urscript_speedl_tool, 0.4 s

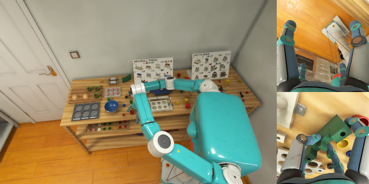R -48 1150 839, 1 100 1, -98 1 19, 17, tips 0 -15 123, 61 0 122, 0 15 123, -61 0 122. L -24 793 511, 0 100 0, 17 0 98, 126, tips 0 73 123, 73 0 123, 0 -73 123, -73 0 123. Base. Camera 1211, -3 76 65, 100 4 0

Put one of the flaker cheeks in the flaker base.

speedl(in_tool([-0.004, -0.004, -0.034, 0.00, 0.00, 0.00]), a=5) # right
rq_move(255) # right
set_thumb([0.000, 0.010, -0.004]) # right
set_index([0.015, 0.000, 0.000]) # right
set_middle([0.000, -0.014, -0.005]) # right
set_ring([-0.016, 0.000, 0.000]) # right
speedl(in_tool([0.000, 0.000, 0.000, 0.00, 0.00, 0.00]), a=5) # left
rq_move(0) # left
set_thumb([0.000, 0.000, 0.000]) # left
set_index([0.000, 0.000, 0.000]) # left
set_middle([0.000, 0.000, 0.000]) # left
set_ring([0.000, 0.000, 0.000]) # left
set_base([0.000, 0.000, 0.000])
